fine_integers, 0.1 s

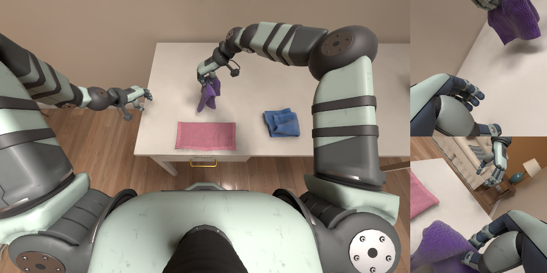R 571 -2 968, 0 1 -100, -1 100 1, 6, tips 13 23 105, 18 41 105, 7 42 105, -11 39 103. L 497 251 931, 14 -8 -99, -86 49 -16, 41, tips 12 -13 105, 17 -66 105, 3 -66 105, -11 -66 103. Base. Head 0 66. Camera 115 1 1447, 40 0 -91, 0 -100 0
57055,-155,96777,-118,31409,193,570,1260,2290,10467,1805,4077,10505,691,4165,10520,-1100,3910,10289,49671,25136,93144,-15330,26446,-2159,4057,1243,-1277,10464,1749,-6612,10518,333,-6577,10511,-1060,-6622,10254,0,0,0,-14,11504

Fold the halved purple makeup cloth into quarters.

56988,-272,97504,-119,31430,194,0,1700,5823,8797,1484,2024,9323,457,3295,9990,-1035,3765,10179,49678,25141,93125,-15331,26450,-2153,4053,1253,-1261,10472,1741,-6662,10507,312,-6666,10537,-1060,-6641,10257,1,-2,2,-14,11501
